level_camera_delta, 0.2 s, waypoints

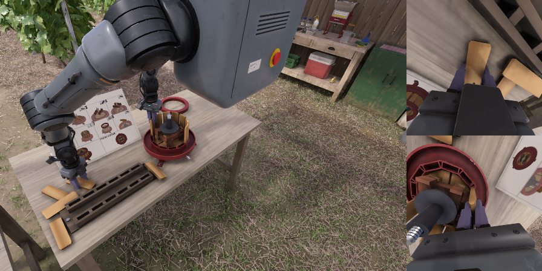R -213 667 907, 0 100 0, -97 0 24, 11. L -494 817 601, 0 100 0, -25 0 -97, 39. Base. Camera 1610, 5 63 77, 100 -8 0

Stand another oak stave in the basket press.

R500490499500500500513 L500491500500500500490 B500500500
